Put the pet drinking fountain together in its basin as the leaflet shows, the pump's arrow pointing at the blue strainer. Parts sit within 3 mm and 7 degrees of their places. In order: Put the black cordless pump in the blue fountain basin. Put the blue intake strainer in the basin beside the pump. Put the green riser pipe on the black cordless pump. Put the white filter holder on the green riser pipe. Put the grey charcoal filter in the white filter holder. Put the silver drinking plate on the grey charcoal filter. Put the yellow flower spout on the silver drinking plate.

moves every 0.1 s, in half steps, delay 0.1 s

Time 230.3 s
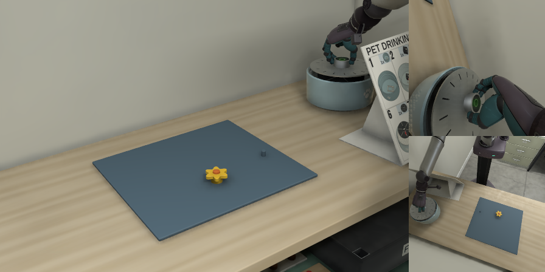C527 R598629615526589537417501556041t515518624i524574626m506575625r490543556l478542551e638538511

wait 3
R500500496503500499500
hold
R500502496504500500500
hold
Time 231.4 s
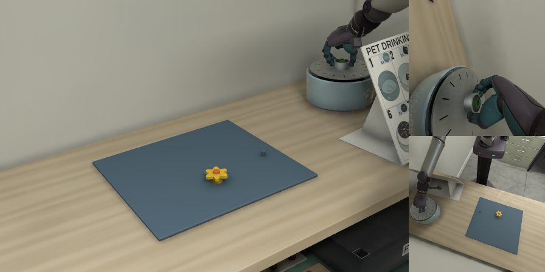C527 R598630615526589539417500556041t515518624i524574626m506575625r490543556l478542551e638538511

R499502497
R499504497
R499506497
R499508497
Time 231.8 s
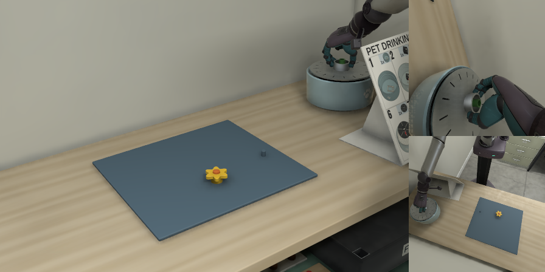C527 R598631615526589539417500556041t515518624i524574626m506575625r490543556l478542551e638538511

R499508497
R499510497
R502510496
R502510496
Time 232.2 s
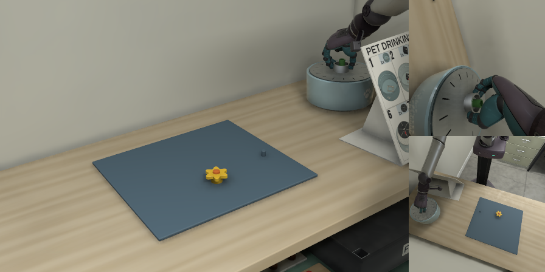C527 R598632615526589539417500556041t515518624i524574626m506575625r490543556l478542551e638540512

hold
R499502497
R499500497
hold
hold
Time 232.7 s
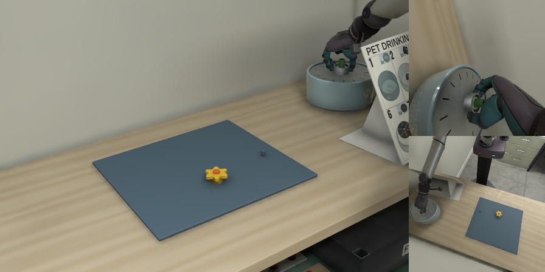C527 R598634615526588539417500556041t515518624i524574626m506575625r490543556l478542551e638540512

Rt501515497i499492498m500492498
R502498496t501500500i500500501m500499500
Rt500498500i500502500m500502500
R502498496t500496500i500504500m500504500
Rt500491500i500510500m500510500r500499502l500499501
R501496498t500489499i500512499m500513499r500497503l501497503
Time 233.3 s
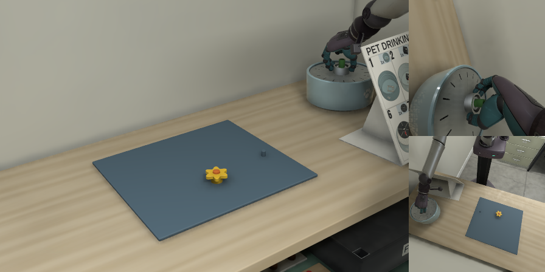C527 R598634615526589539417500556048t515515624i524578626m506578626r490543556l478542551e638540512

R499484497t500493500i500508500m501508500r500498506l501498505
R499470497r500499504
R499452497m500499500r500500503
R502440496m500499500r500500502l500501503
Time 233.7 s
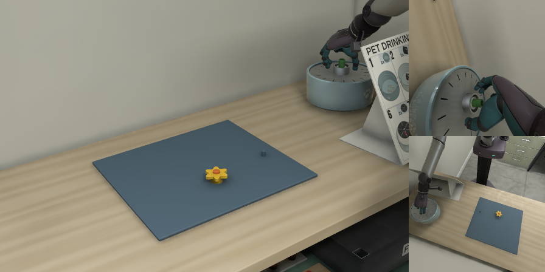C527 R598631615526588539417500556067t515506624i524588626m506588626r490540562l479539556e638539511

R501438498t500501500r500500502
R501444498i500499500r500500502l500500502
R499462497r500500502l500500501
Rr500500502
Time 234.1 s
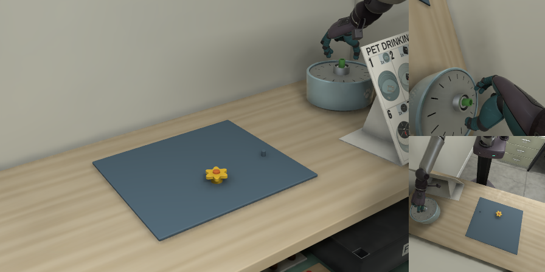C527 R598623615526588539417500556065t515507624i524587626m506587625r490540564l478540558e638534509

Rl500500501
Rr500500501
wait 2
Rt500499500i499501500m500499500
Rt500495501i498506501m499487496
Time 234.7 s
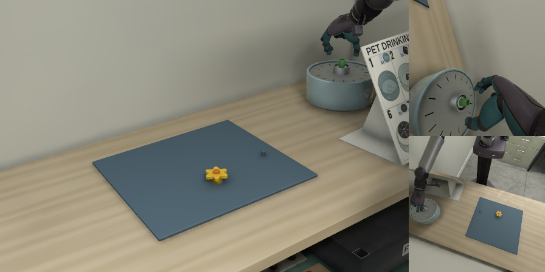C527 R598621615526589539417500556065t515507624i524587626m506587625r490540566l478540559e638533509

Rt500489500i495513500m499466479
Rt500484499i494516498m499460461
Rt500486498i493512497m500472459
Ri498507498m500490473
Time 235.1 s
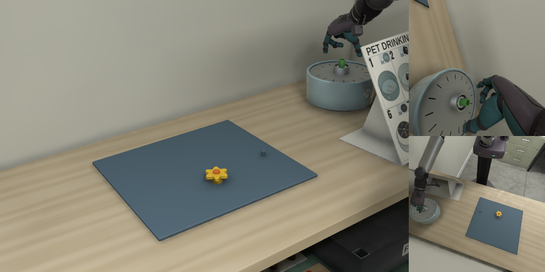C527 R598621615526589539417500556069t515491624i518603625m505546589r490540566l478540559e638533509

Ri497502499m501497489
Ri499500500m501499494
hold
Rm500500497
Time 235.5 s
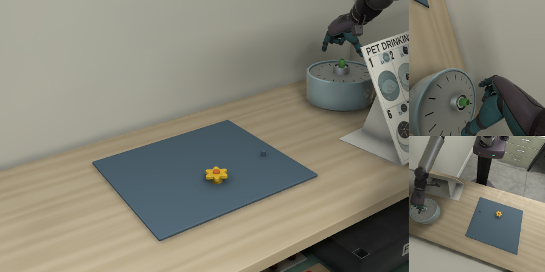C527 R598621615526589539417500556071t515488623i515606624m506543576r490540566l478540559e638533509

Rt500504501i500498501
R495486491t500510502i500490502
R489470481500498500500t500510503i500490503m500500498r500500499
R469460458500494500500t500506500i500496500m500500499r500500501
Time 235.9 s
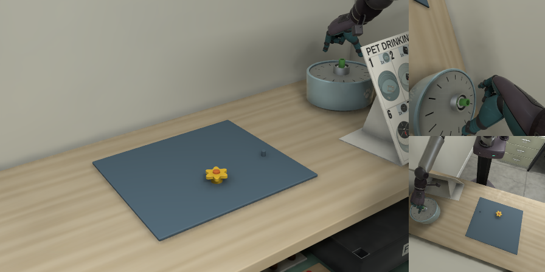C527 R598620614526588539417500556059t515496625i515595627m506543574r490540566l478540559e638531508

R447462431500492500500i500502499
R425474408501488498500m500500501r500500501
R412488392501486498500t500501499
R407502385501484498500t500501500i500504498
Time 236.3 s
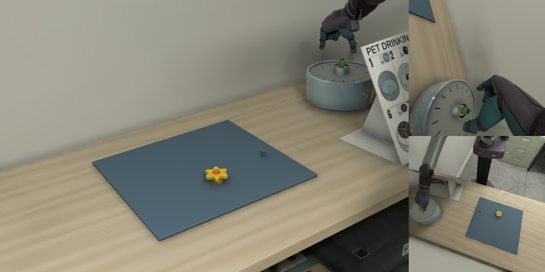C527 R588615603524588541414500551055t515498624i515593627m506543574r490540566l478540559e634521503

R406510383500484500500
R407516381500482500500t500506501i500503499r500500499
R405520380500482500500t500517501i500492501m500500497r500500497l501500498
R407522381500480500500t500499500i500504498m501500500r499500500l501499500
